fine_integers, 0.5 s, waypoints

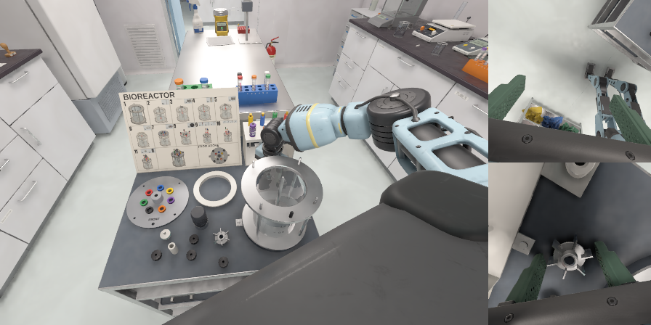R 547 -338 16, 0 0 -100, -93 -36 0, 64. L 308 411 386, 0 0 -100, 0 -100 0, 110. Base. Head -26 47. Camera 150 -35 617, 61 -30 -74, -44 -90 0
54710,-33783,1563,-25943,17707,-25,6429,30809,41073,38599,31401,20,14,11000,0,0,0,-4605,8260

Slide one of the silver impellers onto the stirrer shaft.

54808,-33830,1566,-25953,17713,112,4029,30820,41050,38608,31401,20,11,11000,4,1,0,-4599,8259
